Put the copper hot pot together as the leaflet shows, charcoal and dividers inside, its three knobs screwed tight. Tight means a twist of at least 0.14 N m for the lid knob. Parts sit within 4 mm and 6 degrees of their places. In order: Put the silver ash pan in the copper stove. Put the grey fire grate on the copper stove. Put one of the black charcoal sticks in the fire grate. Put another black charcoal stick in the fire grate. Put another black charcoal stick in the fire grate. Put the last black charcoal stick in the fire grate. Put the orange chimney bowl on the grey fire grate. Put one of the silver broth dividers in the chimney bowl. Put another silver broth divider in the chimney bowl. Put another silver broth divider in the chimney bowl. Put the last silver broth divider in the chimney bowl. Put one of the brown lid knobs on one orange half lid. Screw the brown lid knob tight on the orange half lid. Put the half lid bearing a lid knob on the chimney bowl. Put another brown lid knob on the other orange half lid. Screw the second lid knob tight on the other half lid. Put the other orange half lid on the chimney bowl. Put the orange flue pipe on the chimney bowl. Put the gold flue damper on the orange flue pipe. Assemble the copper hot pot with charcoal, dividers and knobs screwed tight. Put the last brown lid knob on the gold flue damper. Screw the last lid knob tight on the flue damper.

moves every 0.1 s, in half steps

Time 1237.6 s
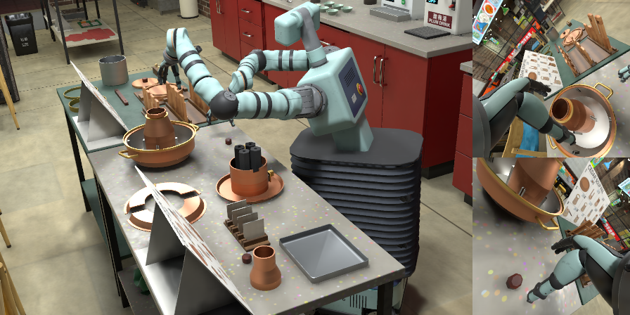C526 R469714768500600500405500532081t513489603i518589604m504590605e511672833 L430659733501600501565500424081t513511603i518411604m503410606e480656665

hold
hold
hold
hold
hold
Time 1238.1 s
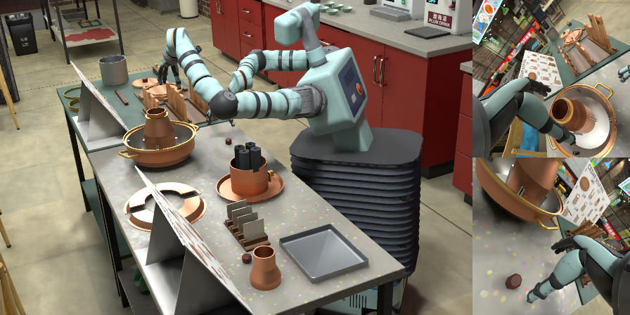C526 R469714769500600500405500532081t513489603i518589604m504590605e511672833 L430659733500600501565500424081t513511603i518411604m503410606e479656665

B502498500
B510490500
B519481501
B524476501
B522477500
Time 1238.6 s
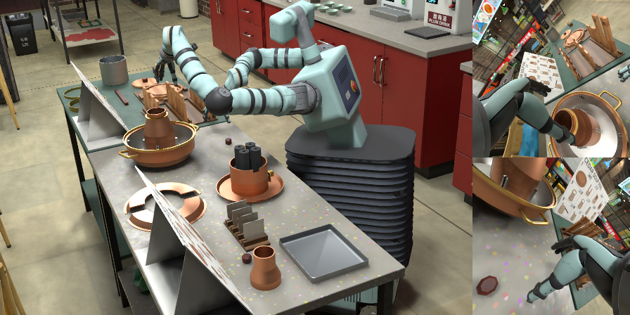C526 R464714780500600500405500532081t513489603i518589604m504590605e507672843 L425659745501600500565500424081t513511603i518411604m503410606e475656675

B514486500
hold
hold
hold
hold
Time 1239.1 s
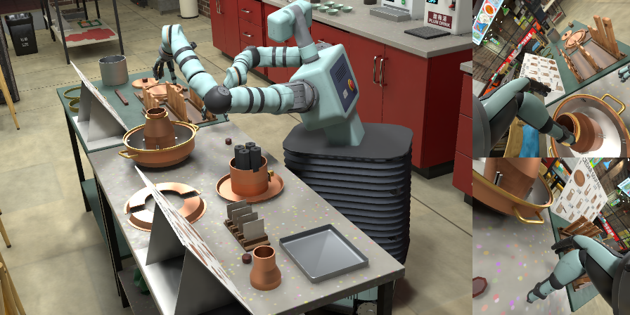C526 R464714781500600500405500532081t513489603i518589604m504590605e505672847 L425659746500600501565501424081t513511603i518411604m503410606e474655679

hold
hold
hold
hold
hold
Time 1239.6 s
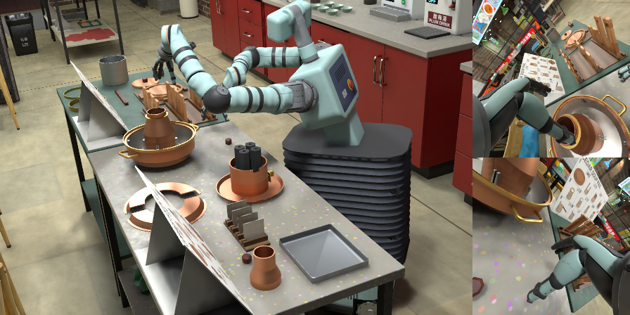C526 R463714782500600500405500532081t513489603i518589604m504590605e505672847 L424659747500600501565500424081t513511603i518411604m503410606e474656679

hold
hold
hold
hold
hold
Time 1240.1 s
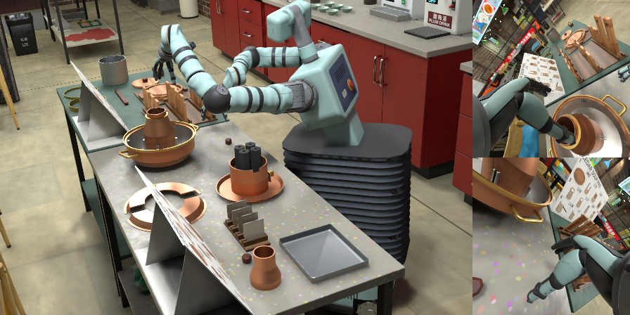C526 R463714782500600500405500532081t513489603i518589604m504590605e505672847 L424659747501600501565500424081t513511603i518411604m503410606e474656679

hold
hold
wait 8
B499501500
B492508500
B482517500
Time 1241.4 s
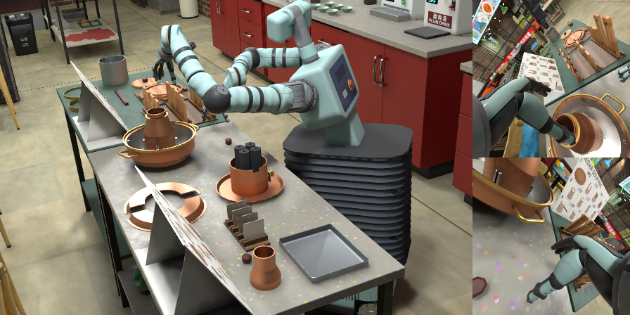C526 R464715780500600499405501532081t513489603i518589604m504590605e506672845 L425659745501600500565499424081t513511603i518411604m503410606e475656677

B476523500
B477523500
B485515500
hold
hold
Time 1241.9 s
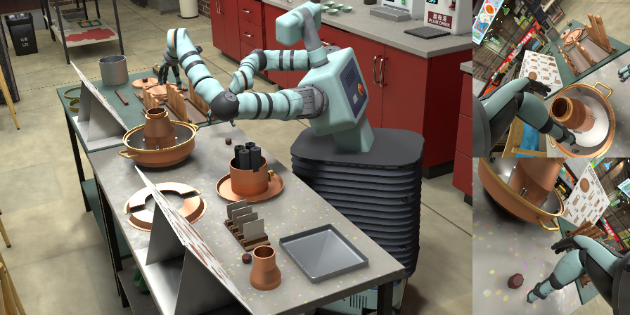C526 R469714768500600500405500532081t513489603i518589604m504590605e511672834 L430659733501600501565500424081t513511603i518411604m503410606e479656666

hold
hold
hold
hold
hold
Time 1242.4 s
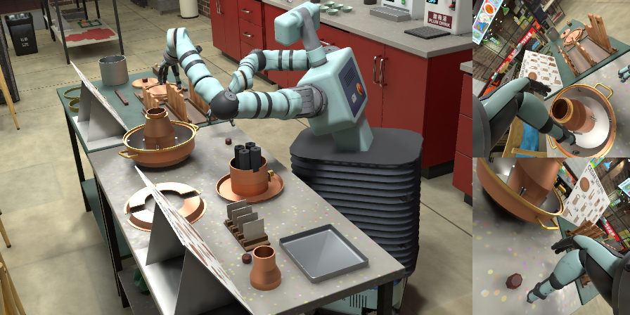C526 R469714768500600500405500532081t513489603i518589604m504590605e511672834 L430659733500600501565500424081t513511603i518411604m503410606e480656665

hold
hold
hold
hold
hold
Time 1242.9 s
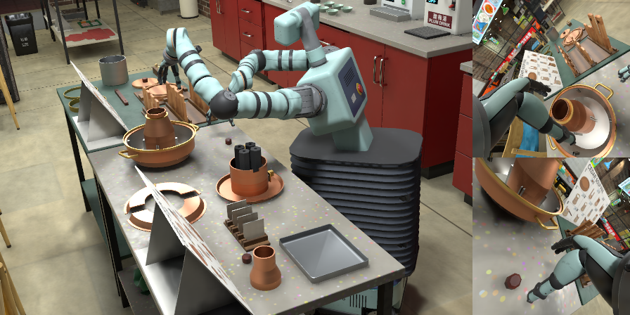C526 R469714769500600500405500532081t513489603i518589604m504590605e511672834 L430659733501600501565500424081t513511603i518411604m503410606e480656666

hold
B503497500
B510487498
B518476496
B522472496
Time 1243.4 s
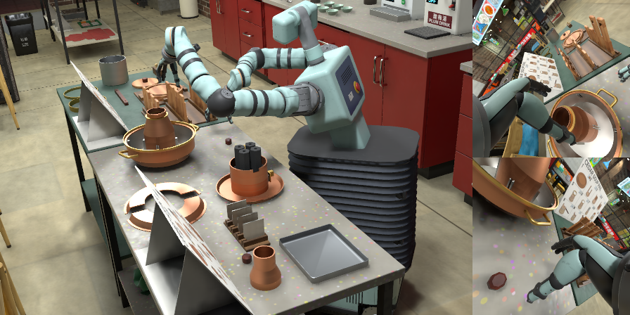C526 R467714778500600500405500533081t513489603i518589604m504590605e510672842 L428659743500600501564500423081t513511603i518411604m503410606e477656674

B519476497
B511487498
hold
hold
hold
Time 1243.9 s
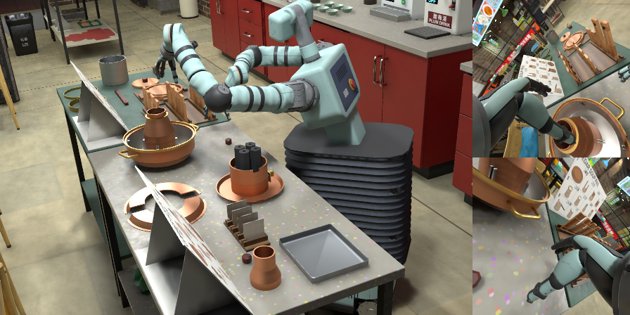C526 R466713784500600500406500533081t513489603i518589604m504590605e508672849 L426658749500600501564501423081t513511603i518411604m503410606e475655681

hold
hold
hold
hold
hold
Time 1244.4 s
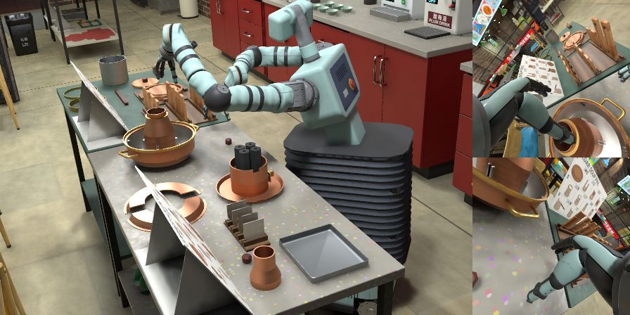C526 R465714785500600500406500533081t513489603i518589604m504590605e508672850 L426659750501600501564500423081t513511603i518411604m503410606e474656682

hold
hold
hold
hold
hold
hold
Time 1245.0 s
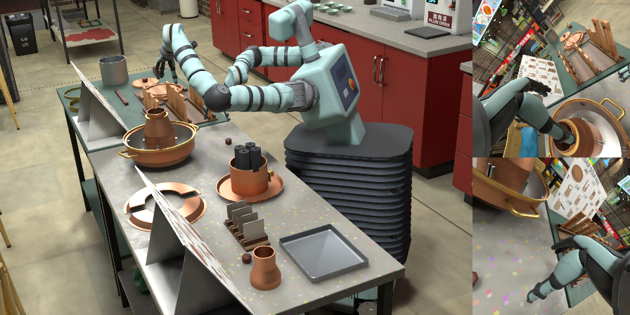C526 R465714785500600500406500533081t513489603i518589604m504590605e508672850 L426659750501600501564500423081t513511603i518411604m503410606e474656682

hold
hold
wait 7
B498502500
B492511501
B484522501
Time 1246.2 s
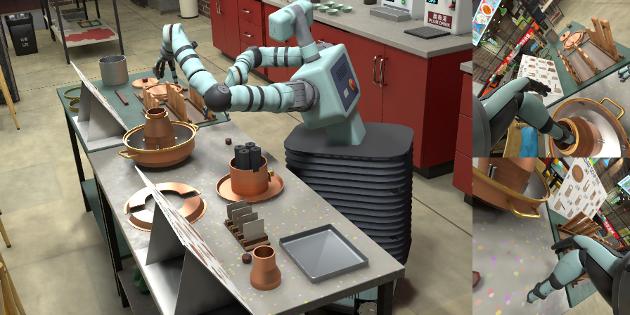C526 R465714785500600499406500533081t513489603i518589604m504590605e508672847 L426659750501600500564500423081t513511603i518411604m503410606e475656679

B479528502
B481526502
B489516501
hold
hold
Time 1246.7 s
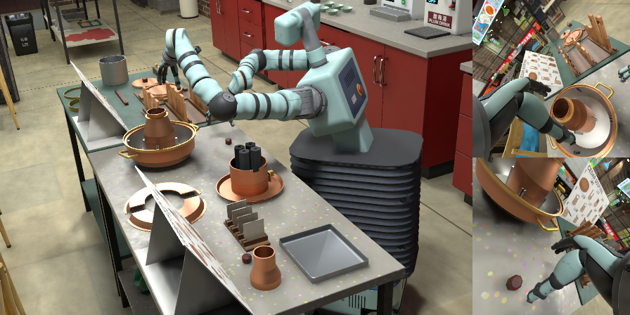C526 R469714769500600501405500533081t513489603i518589604m504590605e511672835 L429659733500600501564500423081t513511603i518411604m503410606e478656667

hold
hold
hold
hold
hold
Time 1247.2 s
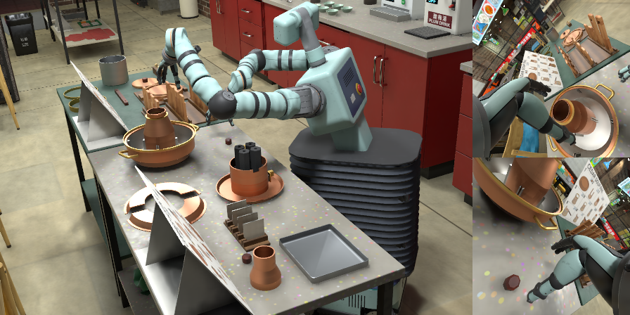C526 R468714769500600500405500533081t513489603i518589604m504590605e511672834 L429659734500600501564500423081t513511603i518411604m503410606e478656666

hold
hold
hold
hold
hold
